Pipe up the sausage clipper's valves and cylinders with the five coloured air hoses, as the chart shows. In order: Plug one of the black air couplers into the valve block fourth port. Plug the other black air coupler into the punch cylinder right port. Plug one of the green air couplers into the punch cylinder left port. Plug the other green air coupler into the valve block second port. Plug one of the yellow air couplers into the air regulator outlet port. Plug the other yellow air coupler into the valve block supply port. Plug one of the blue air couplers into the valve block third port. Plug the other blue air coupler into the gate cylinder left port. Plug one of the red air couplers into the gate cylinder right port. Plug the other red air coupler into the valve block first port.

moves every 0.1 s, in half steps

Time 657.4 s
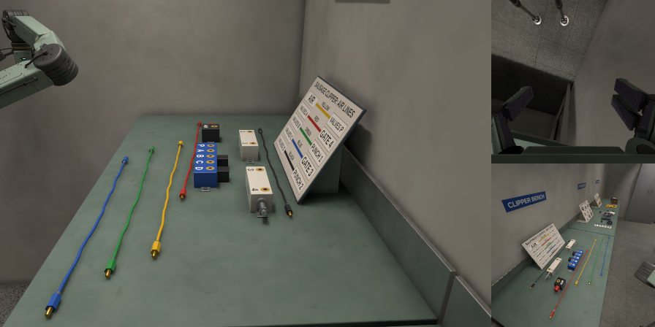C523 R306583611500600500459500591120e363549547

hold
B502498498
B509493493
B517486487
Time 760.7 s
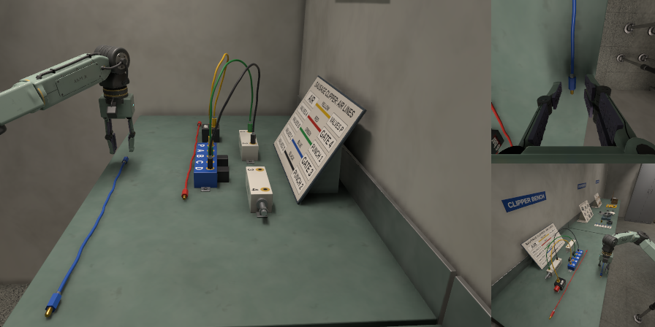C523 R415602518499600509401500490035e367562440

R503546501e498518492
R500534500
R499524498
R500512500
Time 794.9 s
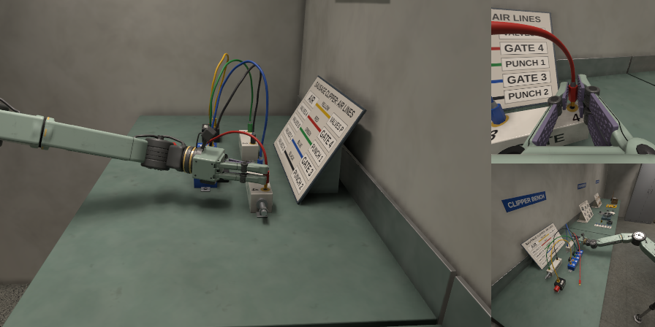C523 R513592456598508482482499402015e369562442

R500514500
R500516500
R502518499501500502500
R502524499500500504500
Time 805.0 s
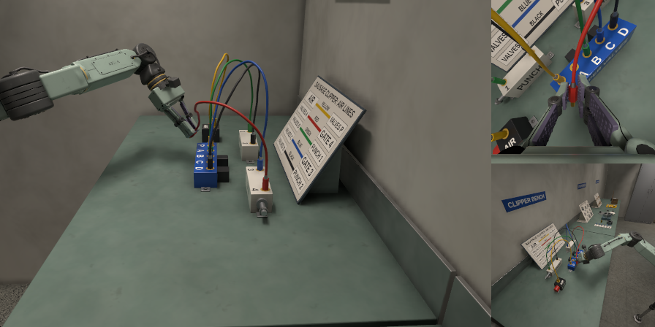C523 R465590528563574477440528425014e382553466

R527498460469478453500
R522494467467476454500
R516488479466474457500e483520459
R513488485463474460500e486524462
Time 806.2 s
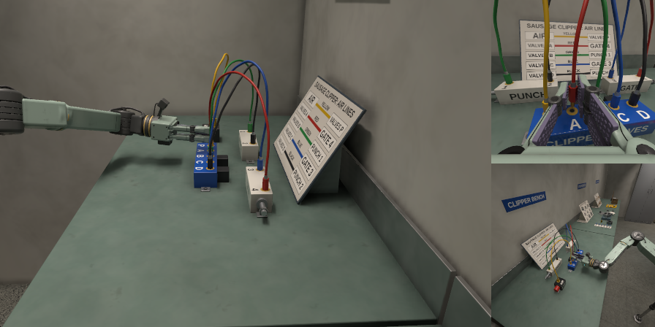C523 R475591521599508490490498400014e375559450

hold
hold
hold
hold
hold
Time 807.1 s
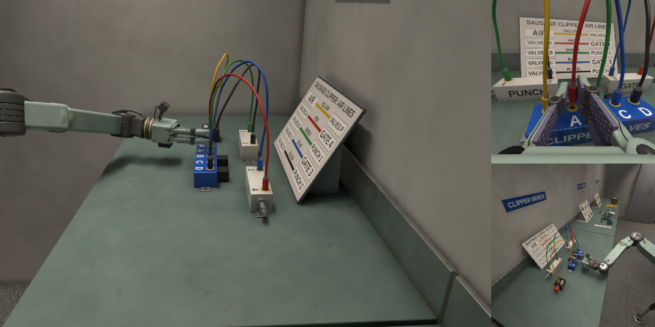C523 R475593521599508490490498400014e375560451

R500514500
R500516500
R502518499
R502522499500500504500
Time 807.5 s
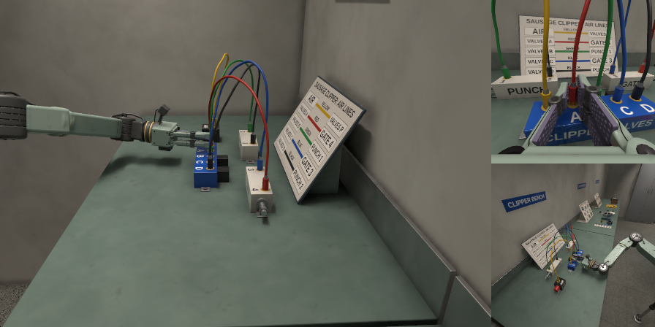C523 R475596521599507490490498400014e376562451

R502530499501500506500
R502536499502500508500
R504544498501500511500
R504550500
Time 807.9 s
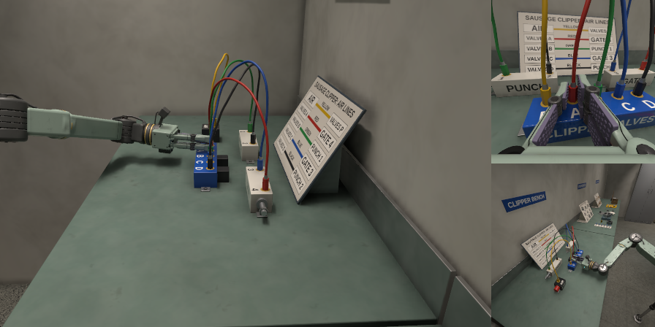C523 R476598521599508490490498401014e376564451

R504546498501500511500
hold
hold
R504534498501500511500e498494501
R502522499502500508500
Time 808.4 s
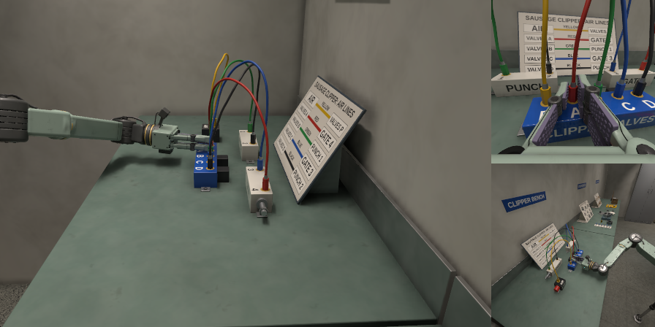C523 R476598521599507490490498401014e377563451

R502510499500500504500
R500498500501500502500
R500496500
R500496500500500500500
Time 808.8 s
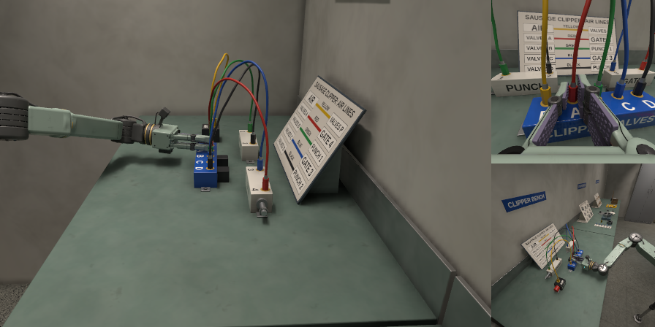C523 R476598521599508490490498401014e376562451

hold
hold
R500500500500500500500
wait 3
R500500500500500500514
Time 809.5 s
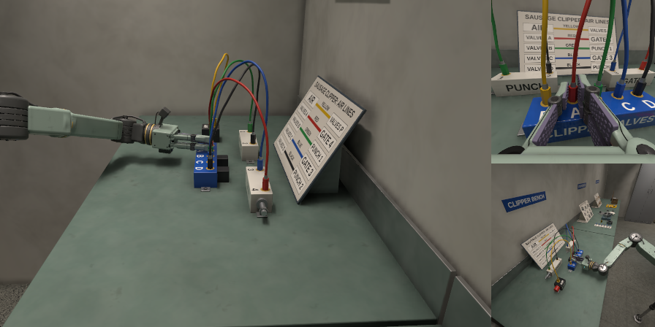C523 R476598521599508490490498401014e376562451

hold
hold
hold
R498500501
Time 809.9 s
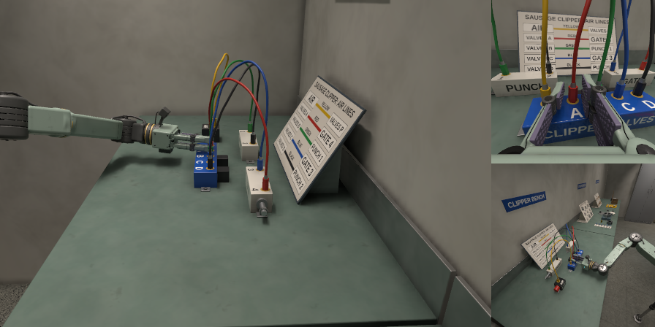C523 R476597521599508490490498401029e376562451

R479494501
R453486503
R429472505
R416462509e475482476
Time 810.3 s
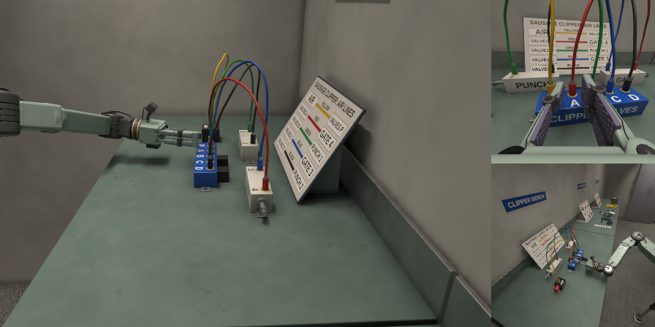C523 R464593522599508490490498400029e373559449

R411454509e475496472
R411450509500500500532e476492478
R414450510
R418452510e486500485
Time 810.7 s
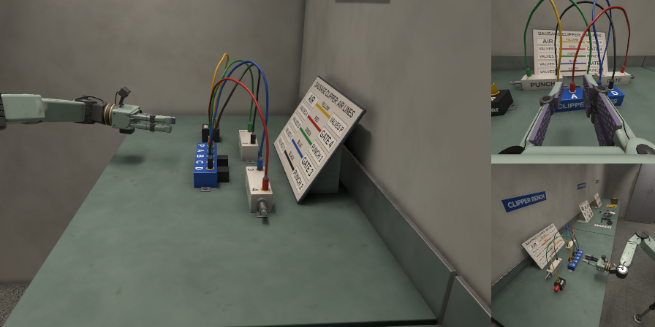C523 R445583524599508491491498400036e368556444

R430460507e492516484
R446470504e495504494
R469480504
R487492502
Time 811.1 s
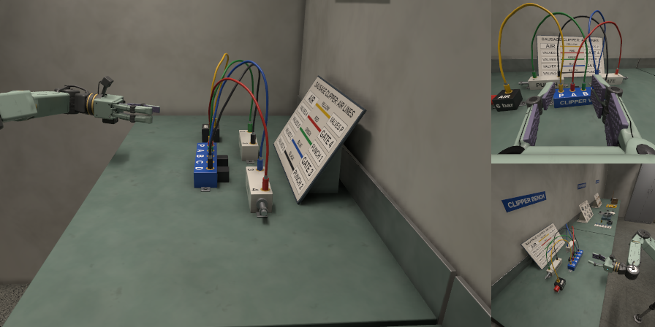C523 R436577525599508490491498400061e366557442

hold
hold
hold
hold
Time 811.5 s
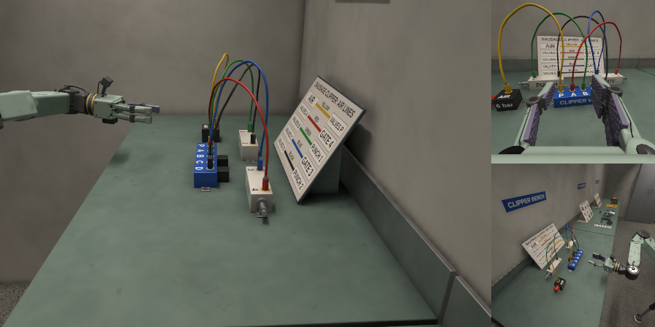C523 R436577525599508490490498400061e367557442

hold
hold
hold
hold
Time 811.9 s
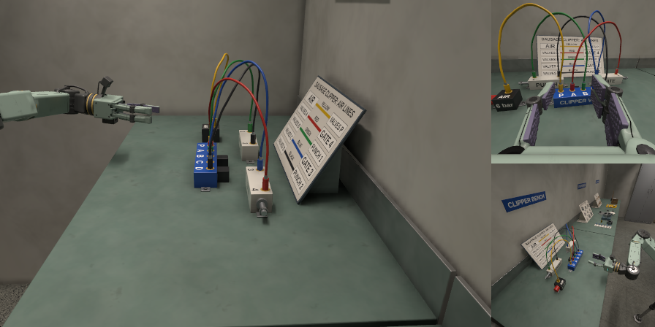C523 R436577525599508490490498400061e367557442

done
